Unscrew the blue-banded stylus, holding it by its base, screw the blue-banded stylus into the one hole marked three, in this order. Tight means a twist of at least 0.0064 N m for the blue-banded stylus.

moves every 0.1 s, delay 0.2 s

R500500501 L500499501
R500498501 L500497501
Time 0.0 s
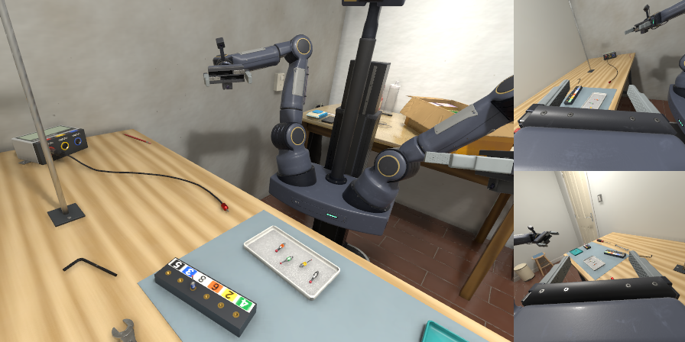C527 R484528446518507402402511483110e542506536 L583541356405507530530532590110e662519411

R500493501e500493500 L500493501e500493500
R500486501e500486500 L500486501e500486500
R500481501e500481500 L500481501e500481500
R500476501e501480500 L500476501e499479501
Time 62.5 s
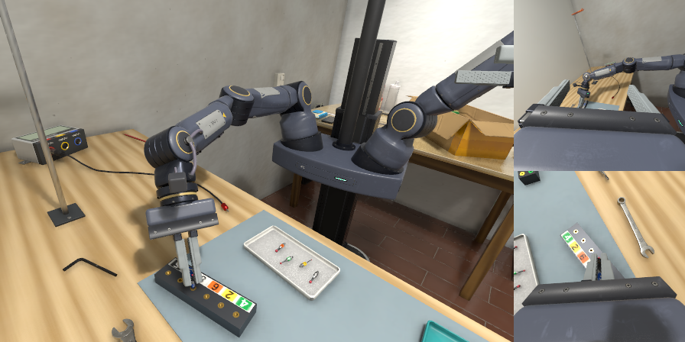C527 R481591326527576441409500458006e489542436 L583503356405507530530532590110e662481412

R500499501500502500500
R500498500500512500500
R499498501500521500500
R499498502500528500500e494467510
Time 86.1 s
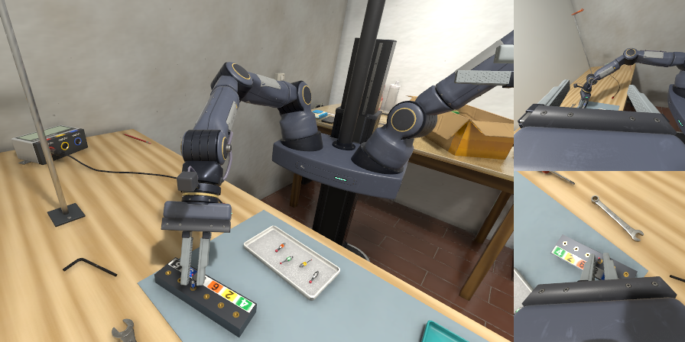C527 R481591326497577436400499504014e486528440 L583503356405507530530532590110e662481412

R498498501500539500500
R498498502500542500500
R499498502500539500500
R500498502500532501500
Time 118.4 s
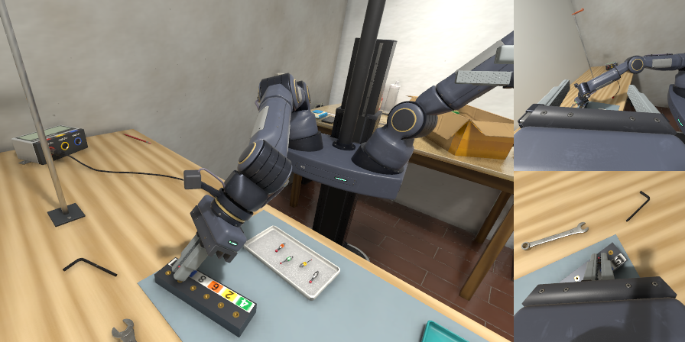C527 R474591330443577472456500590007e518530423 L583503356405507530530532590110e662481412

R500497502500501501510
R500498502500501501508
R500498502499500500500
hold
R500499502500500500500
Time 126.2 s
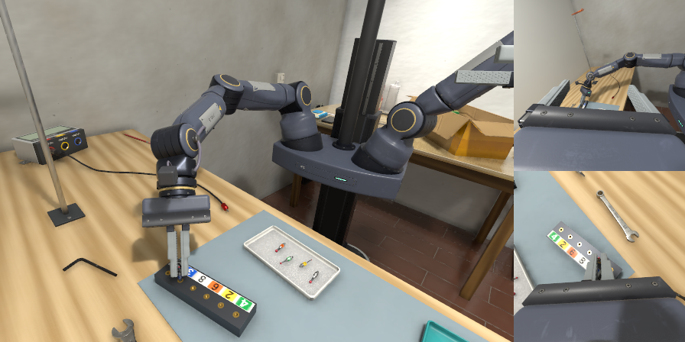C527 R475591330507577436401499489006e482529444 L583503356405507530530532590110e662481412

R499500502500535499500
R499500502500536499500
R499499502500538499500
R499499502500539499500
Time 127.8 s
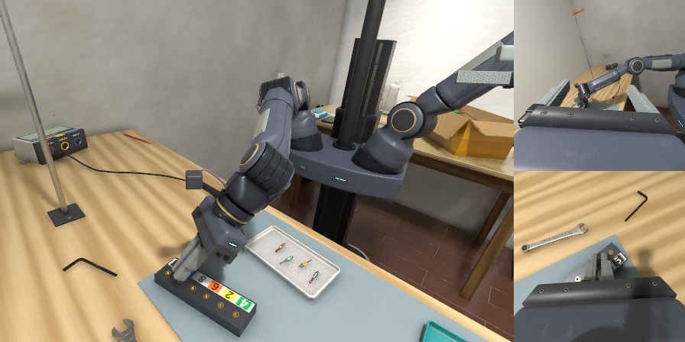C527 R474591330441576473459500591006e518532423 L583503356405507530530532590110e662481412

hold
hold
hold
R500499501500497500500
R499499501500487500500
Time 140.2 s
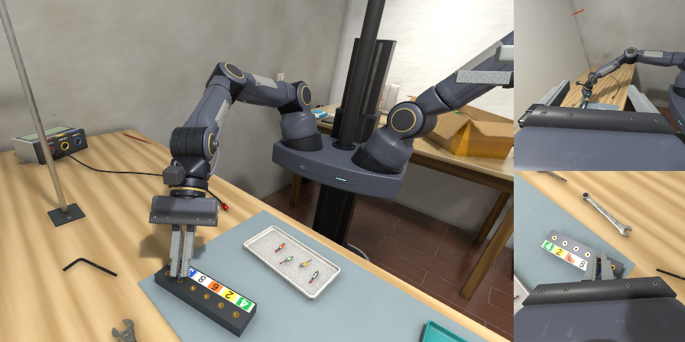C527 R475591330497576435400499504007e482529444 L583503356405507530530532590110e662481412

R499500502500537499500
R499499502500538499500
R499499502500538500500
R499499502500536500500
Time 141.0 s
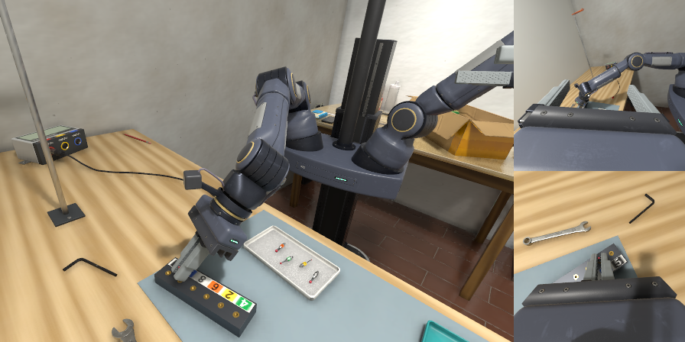C527 R474591330443576470454500589006e516527425 L583504356405507530530532590110e662481412

hold
hold
R500499502500500499510
R500499502500500499508
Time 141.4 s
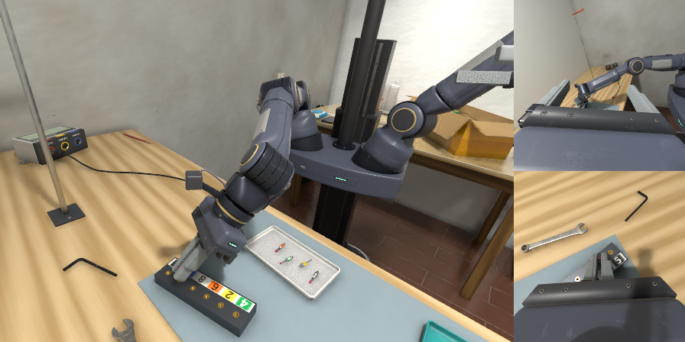C527 R474591330441576473459500591006e518532423 L583503356405507530530532590110e662481412

hold
hold
hold
hold
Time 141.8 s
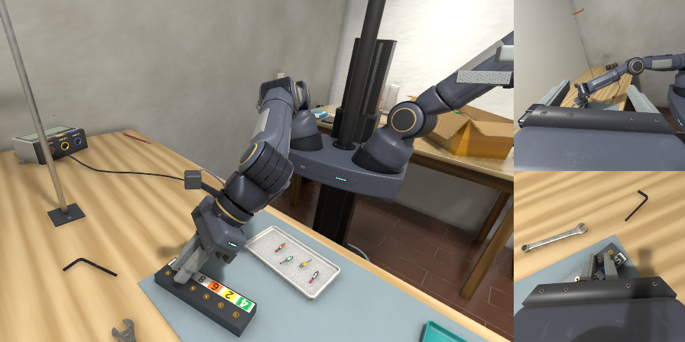C527 R474591330442577473459500591016e518532423 L583503356405507530530532590110e662481412

R500500501500495500500
R500499501500485500500
R499499502500477500500
R500499502500467500500
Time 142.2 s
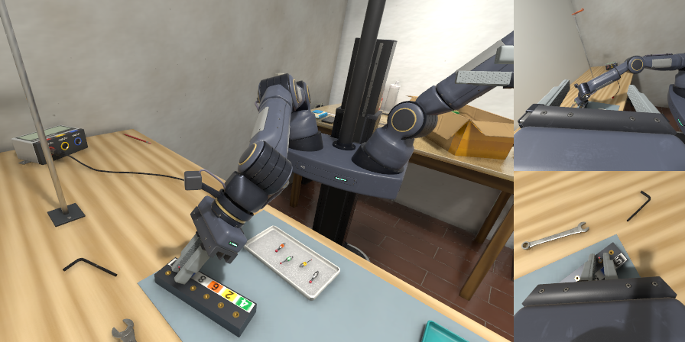C527 R474591330443577470453500588014e517530423 L583504356405507530530532590110e662481412

R502500501500459500500
R502499501500458500500
R501499501500461499500
R501499500500463499500
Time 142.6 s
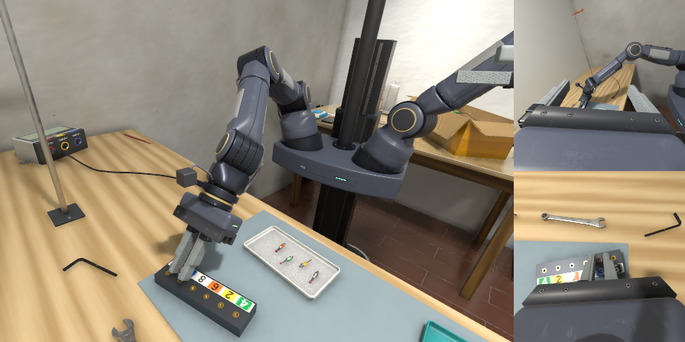C527 R474591330465577446415499553014e504517433 L583503356405507530530532590110e662481412

R500499500499464500500
R500499501499465500500
R499498501500467499500
R500499501500471499500
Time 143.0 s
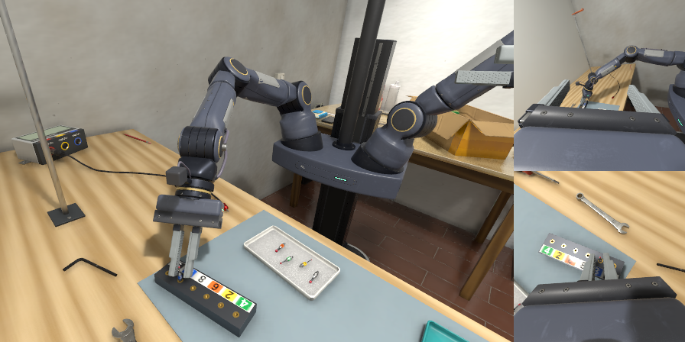C527 R475591330499577436400499500014e484525443 L583503356405507530530532590110e662481412

R501500502499473500500
R502500502499483500500
R501500502500494500496
hold
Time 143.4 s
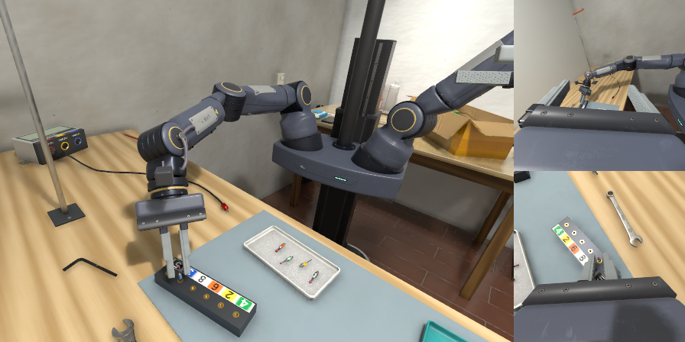C527 R475591330525576441408500460014e483540440 L583503356405507530530532590110e662481412

hold
hold
hold
R500499502500500500497
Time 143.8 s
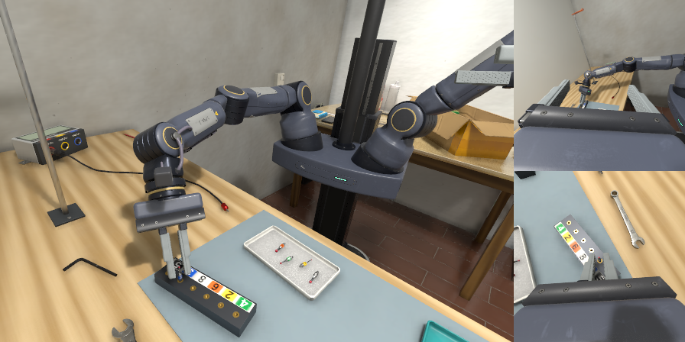C527 R475591330527577442409500458010e485542438 L583503356405507530530532590110e662481412

hold
R500499502500500500497
hold
hold
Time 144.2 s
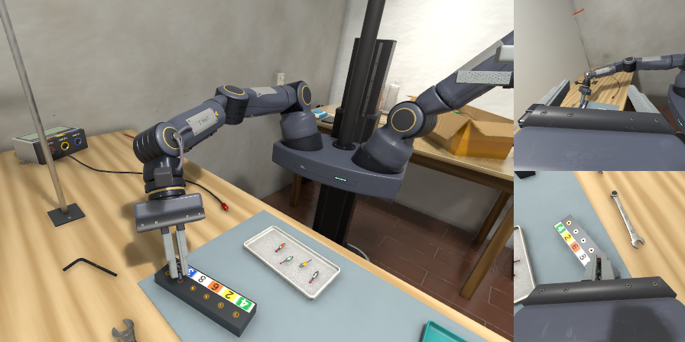C527 R475591330527577442409500458007e485542438 L583503356405507530530532590110e662481412

R500499501500501500506
R500499501500510500500
R499499501500521500500e483477518
R499499501499528500500
R499499502499532500500
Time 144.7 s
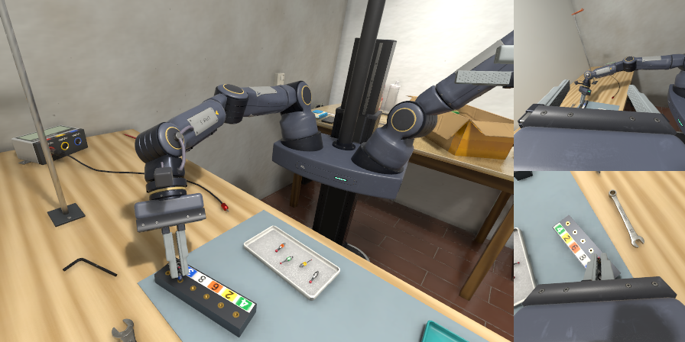C527 R475591330520577439405500468006e482537442 L583503356405507530530532590110e662481412

R499499502500534499500
R500500502500534498500
R500500502500535499500
R499500502501537499500
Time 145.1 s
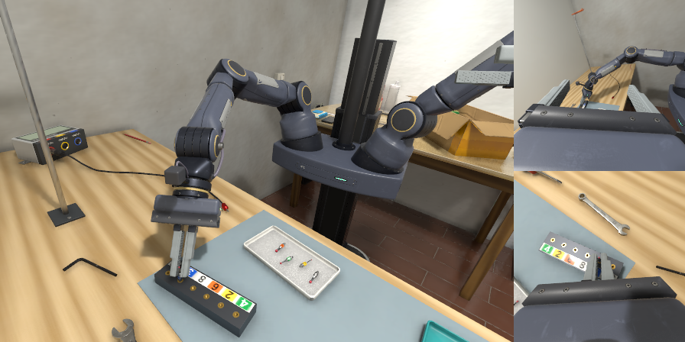C527 R475591330493576436401499510006e485524443 L583503356405507530530532590110e662481412

R499499502501538499500
R499499502500538500500e547513474
R499499502499536500500
R499499502499532500500
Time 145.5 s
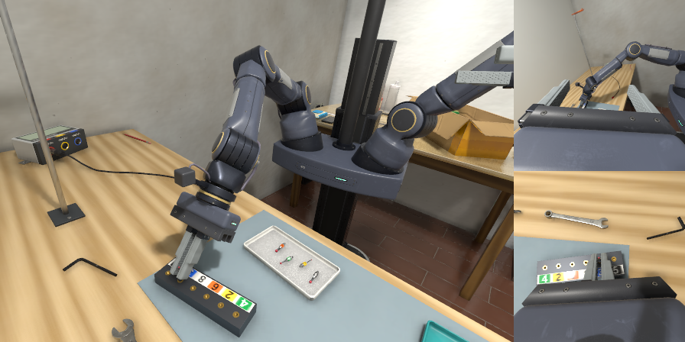C527 R474591330461577449420500561006e503517433 L583504356405507530530532590110e662481412

R499499502500524500500
R500499502500512500500
R500499502
hold
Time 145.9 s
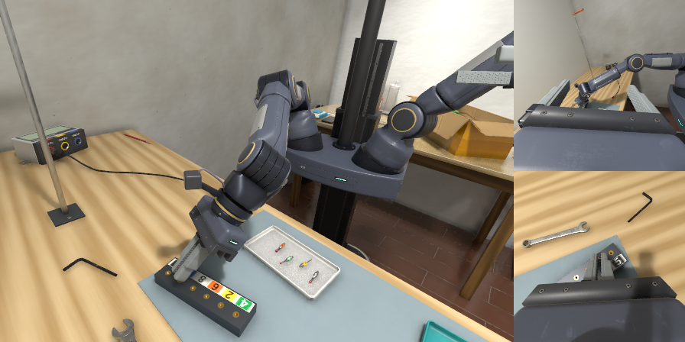C527 R474591330441577473458500591006e519533423 L583504356405507530530532590110e661481412

hold
R500499502500500500510
R500499502500500500508
hold
hold
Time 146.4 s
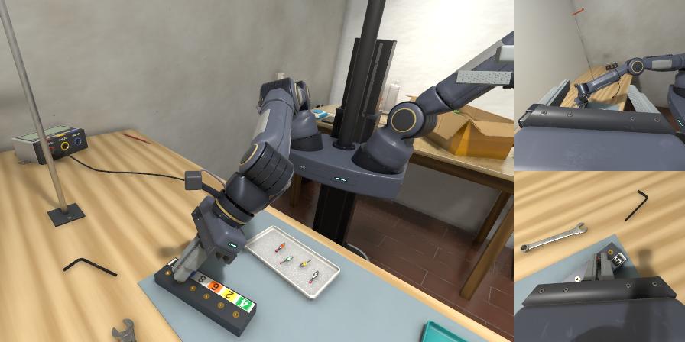C527 R474591330441577473459500591006e519533423 L583503356405507530530532590110e662481412

hold
hold
R500500502500496500500
R500500501500486500500
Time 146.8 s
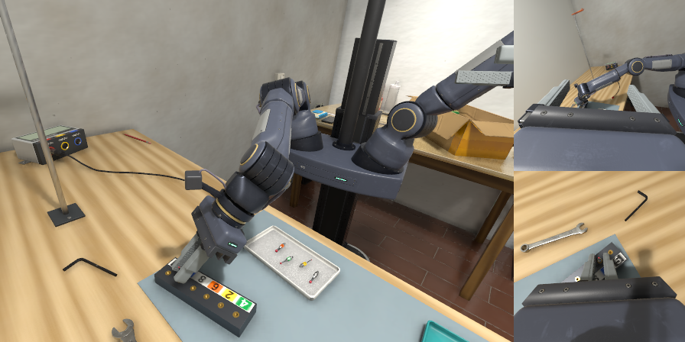C527 R474591330441577473459500591014e519533423 L583503356405507530530532590110e662481412

R499498501499477500500
R500498501500468500500
R501499501500459499500
R501500501500457499500
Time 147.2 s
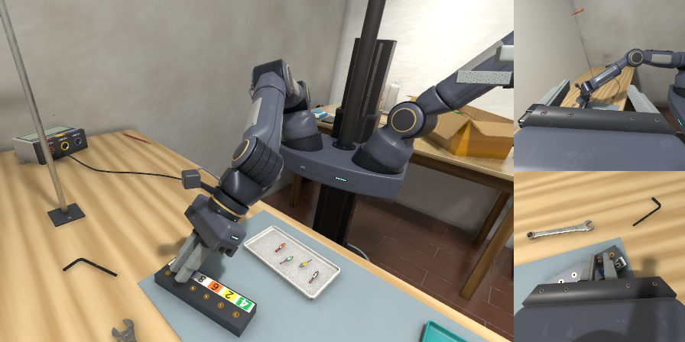C527 R474591330449576460437500578014e513523427 L583503356405507530530532590110e662481412

R502499501500462499500
R502499500500464500500
R500498500499464500500
R499499501499464499500
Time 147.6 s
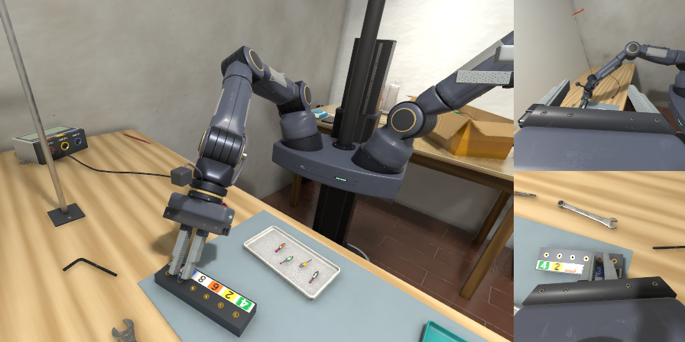C527 R475591330481577439404499529014e493518438 L583503356405507530530532590110e662481412

R499499501499467499500
R500500501500471499500
R501500502500473500500
R501500502500482500500
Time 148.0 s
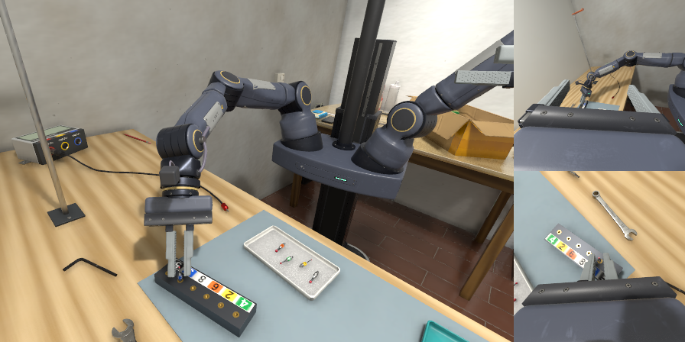C527 R475591330514577437402500478014e481534444 L583503356405507530530532590110e662481412

R501500502499493500496
hold
hold
hold
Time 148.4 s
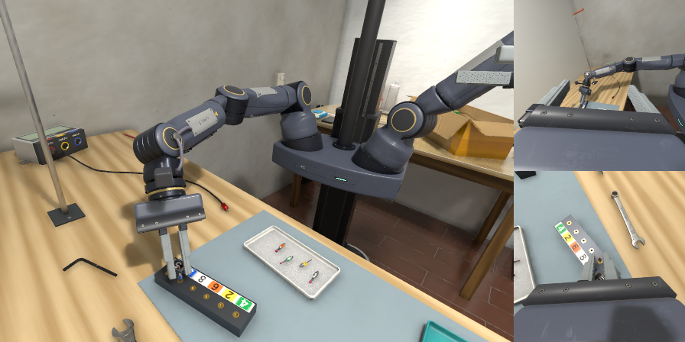C527 R475591330527576441409500458014e485542438 L583503356405507530530532590110e662481412

R500499501500500500497
hold
R500499502500500500497
hold
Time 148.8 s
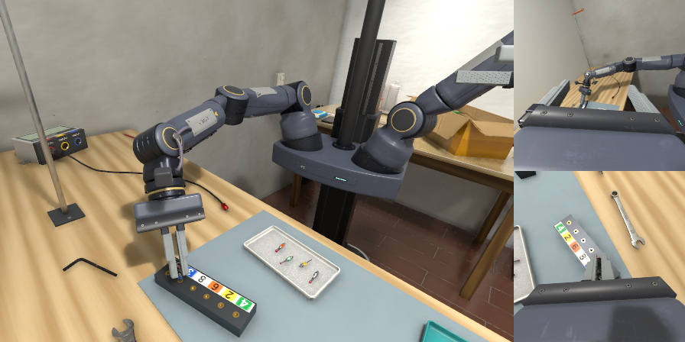C527 R475591330527576441409500458007e485542438 L583503356405507530530532590110e662481412

R500499502500501500500
R500499501500510500506
R499499501500520500500
R499499501500527500500e491469513
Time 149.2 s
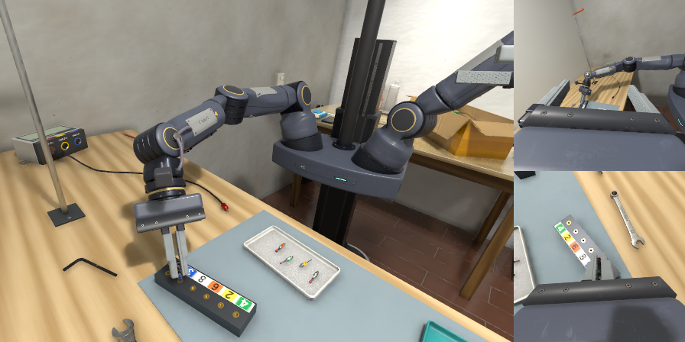C527 R475591330526576441408500460006e485542439 L583503356405507530530532590110e662481412

R499499501500531499500
R499499501500534499500
R500500502500535499500
R500500502500535499500
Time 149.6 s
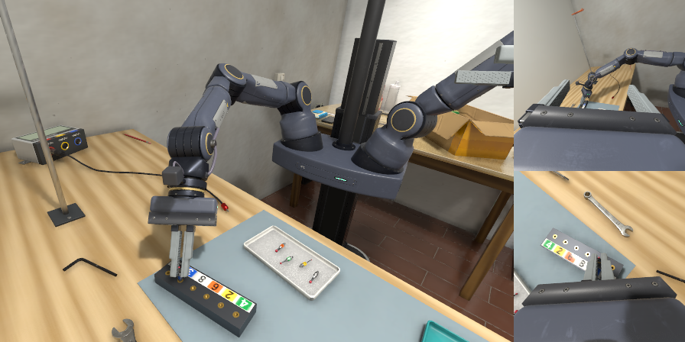C527 R475591330494576436400499509006e484525443 L583503356405507530530532590110e662481412

R499500502500537499500
R499499502500538499500
R499499502500539500500
R499499502500537500500
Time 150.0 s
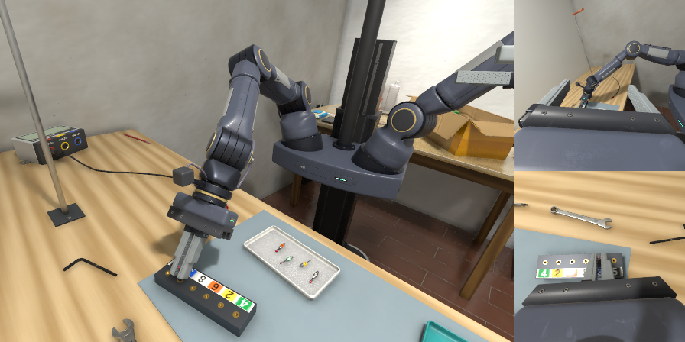C527 R474591330462576448419500559006e503517433 L583504356405507530530532590110e662481412

R499499502499532500500
R499499502499524499500
R500499502499513499500
R500499502
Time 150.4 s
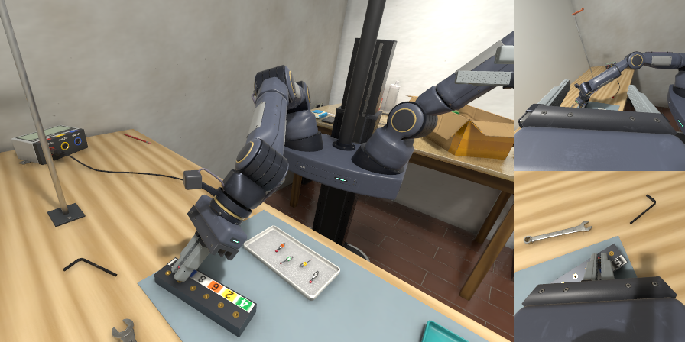C527 R474591330443576469452500588006e515526425 L583503356405507530530532590110e661481412

R500499502500501500500
hold
hold
R500499502500499500510
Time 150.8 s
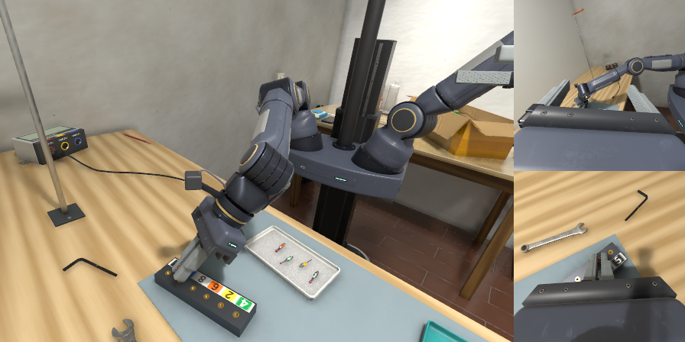C527 R474591330441577474459500591006e518533423 L583503356405507530530532590110e661481412

R500499502500499500508
R500499502500500500500
hold
R500500502500497500500
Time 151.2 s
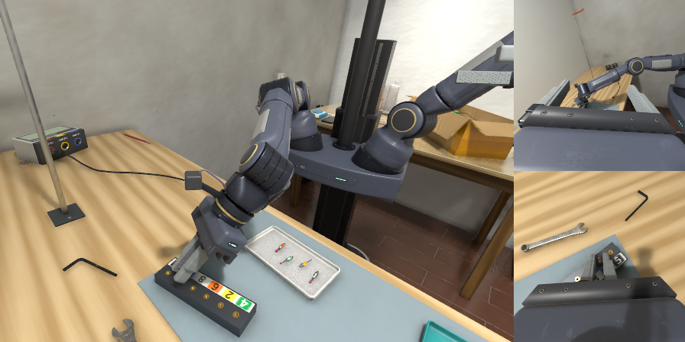C527 R474591330441576473458500591017e518532423 L583503356405507530530532590110e661481412

R500500501500487500500
R499498501500478500500e480464515
R500499502500469500500
R501500501500460499500
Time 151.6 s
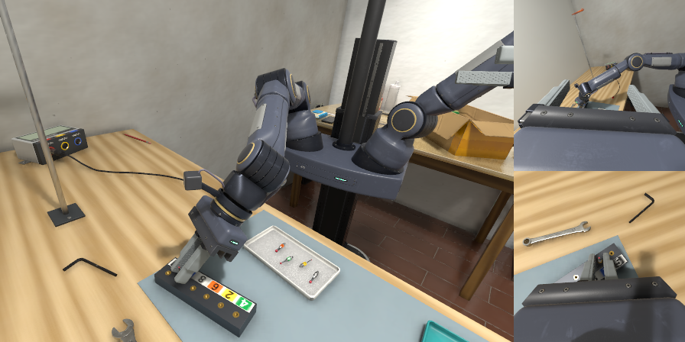C527 R474591330445576466447500585014e515528425 L583504356405507530530532590110e662481412

R502500501500458499500
R501499500500461499500
R502498500499462499500
R501498500499464500500
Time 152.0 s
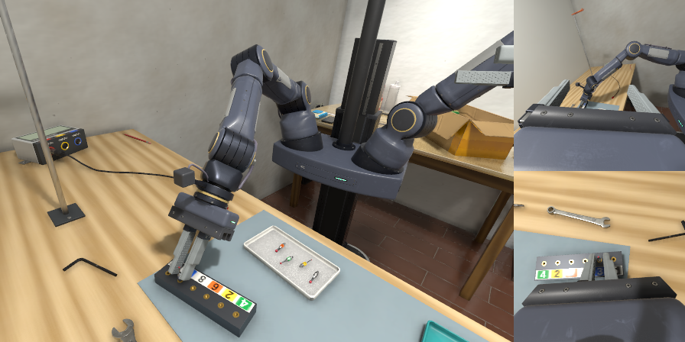C527 R475591330472577442409499542014e500516435 L583503356405507530530532590110e662481412

R500498501499465500500
R500499501500467499500
R499499502500470499500
R500500502500472500500
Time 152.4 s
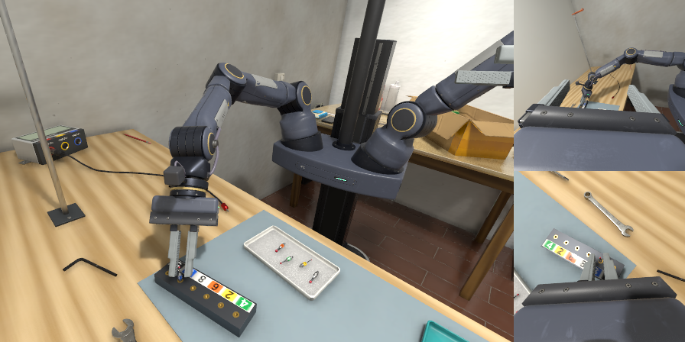C527 R475591330509577437401499485014e481533444 L583503356405507530530532590110e662481412

R501500502499481500500
R502500502499492500496
hold
hold
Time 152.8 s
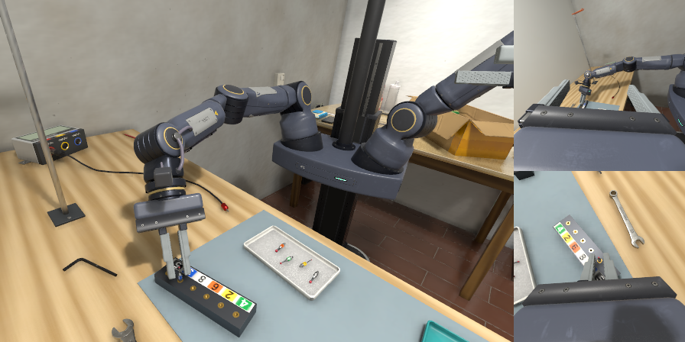C527 R475591330527576441409500458014e485542439 L583504356405507530530532590110e662481412

R500499501500500500497
hold
R500499501500500500497
hold
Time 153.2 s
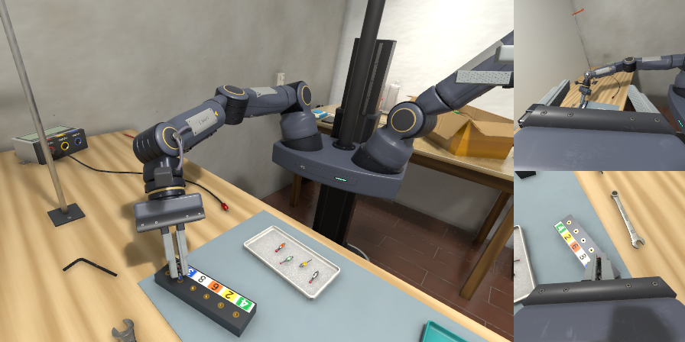C527 R475591330527577442409500458007e486542438 L583503356405507530530532590110e662481412

hold
R500499501500501500506
R500499501500509500500
R500499501500519500500
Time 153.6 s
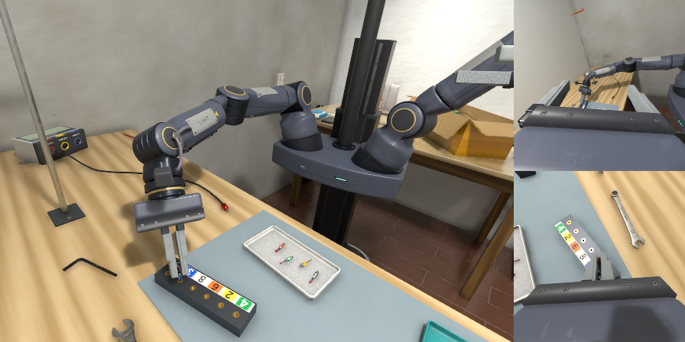C527 R475591330527577442409500458006e486542438 L583503356405507530530532590110e662481412

R499499501499527500500e487470515
R499499501499532500500
R499500501500533499500
R500500502500534499500
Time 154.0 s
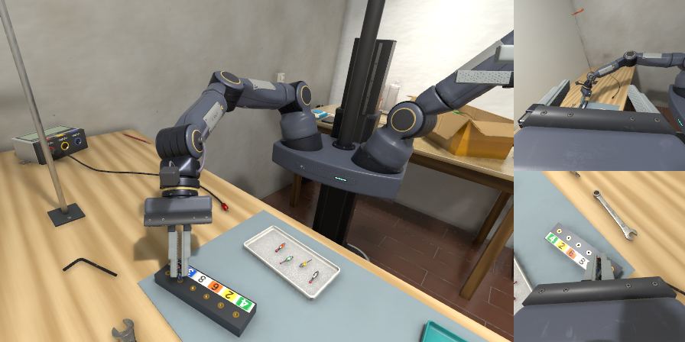C527 R475591330507577436401499488007e481534444 L583503356405507530530532590110e662481412

R500500502500536499500
R499500502500536499500
R499499502500537499500
R499499502500539499500e548511474
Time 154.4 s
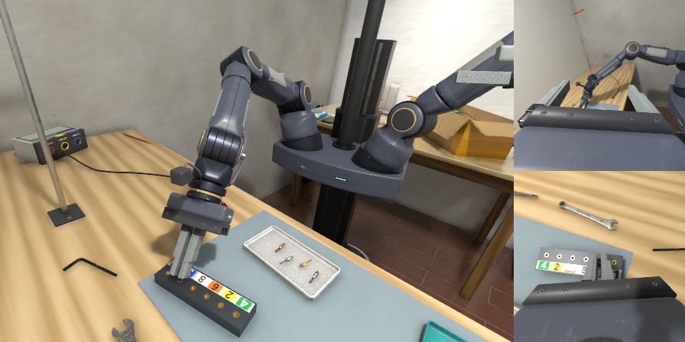C527 R474591330474576441408500540006e493518439 L583504356405507530530532590110e662481412

R498499502500537500500
R499499502500532500500
R499499502499526500500
R500499502499515500500
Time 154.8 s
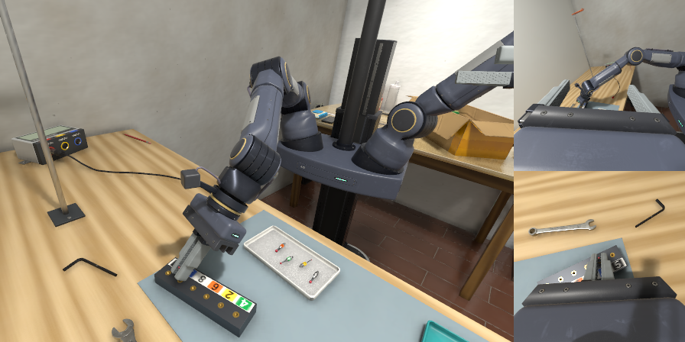C527 R474591330447577464443499582006e512521428 L583504356405507530530532590110e661481412

hold
R500499502
hold
R500499502500500500510
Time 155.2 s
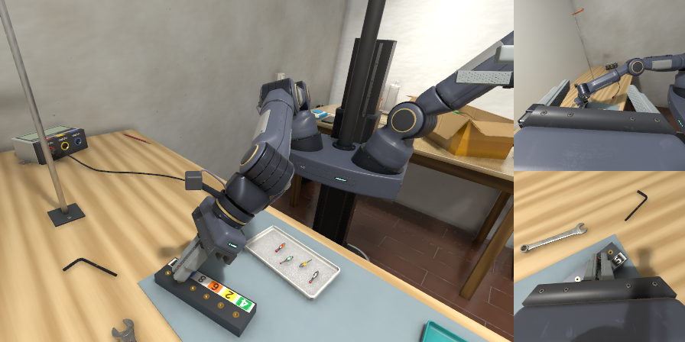C527 R474591330441576473459500591006e519533423 L583503356405507530530532590110e661481412

R500499502500500500508
hold
hold
hold
R500500502
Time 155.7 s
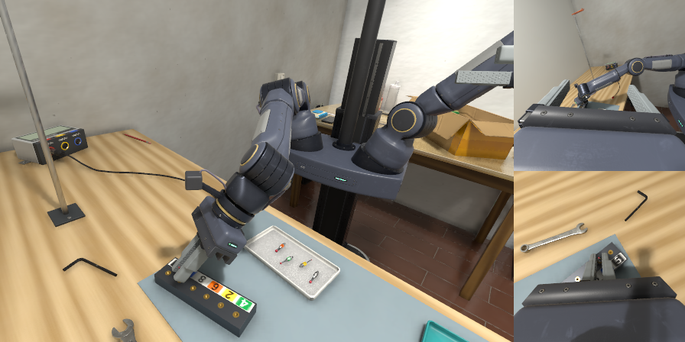C527 R474591330441576473459500591014e519533423 L583503356405507530530532590110e661481412

R500500502500497500500
R499500501500488500500
R499498501500479500500
R500498501500470500500
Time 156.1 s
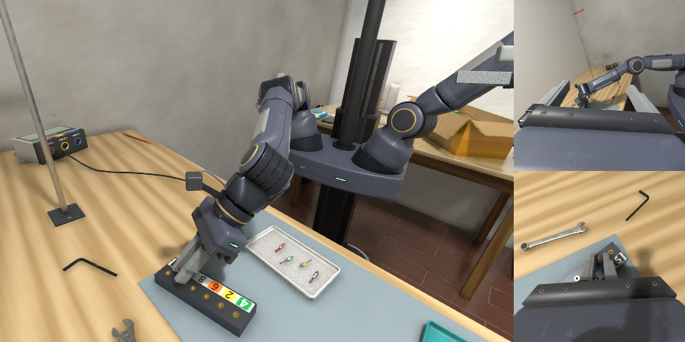C527 R474591330442576471455500589014e518531423 L583504356405507530530532590110e661481412

R502499501500460499500
R501500501500458499500
R501499501500460499500
R502499500500462500500
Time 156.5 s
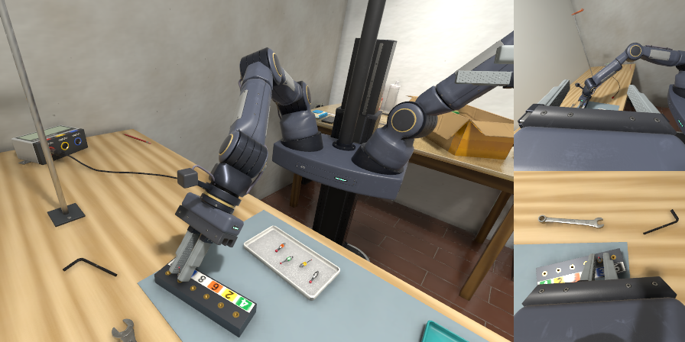C527 R474591330467577445414500551014e500517435 L583503356405507530530532590110e661481412

R501499500499464500500
R499499501499464499500
R499498502500466499500
R499499502500469499500
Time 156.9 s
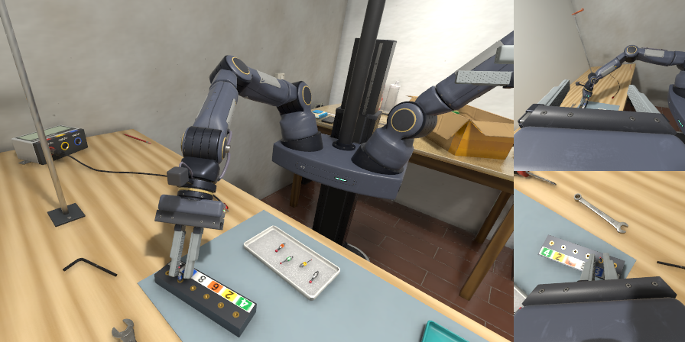C527 R475591330496577436400499505014e485524442 L583503356405507530530532590110e662481412

R501500501500473500500
R501501502499480500500
R502501502499491500496
R500499502500498500500
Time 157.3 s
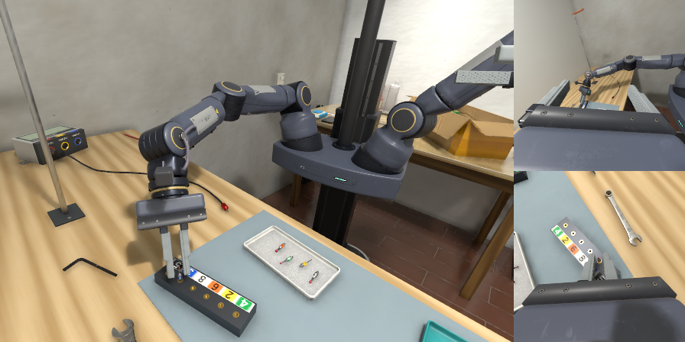C527 R475591330526577441409500459014e485542439 L583504356405507530530532590110e661481412

hold
hold
hold
R500500502500500500497
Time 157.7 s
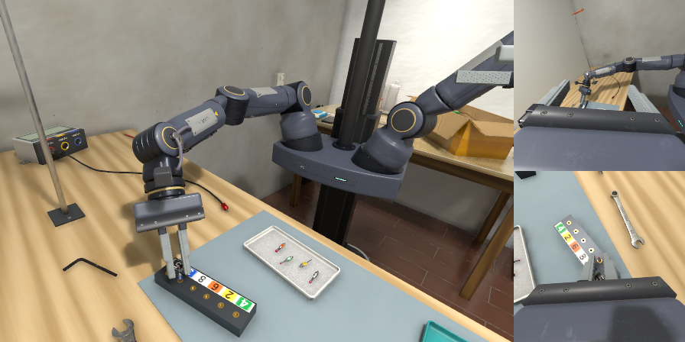C527 R475591330527577442409500458013e486542438 L583503356405507530530532590110e661481412

hold
R500499502500500500497
hold
hold
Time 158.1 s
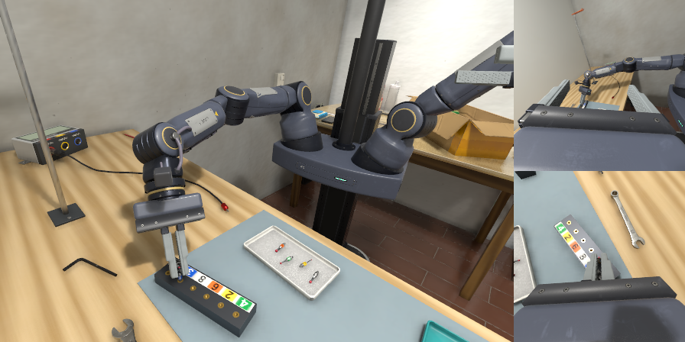C527 R475591330527577442409500458007e486542438 L583503356405507530530532590110e662481412

R500499502500501500506
R500499501500507500500
R499499501500518500500
R499499501500526500500e488470514
R499500501499531500500
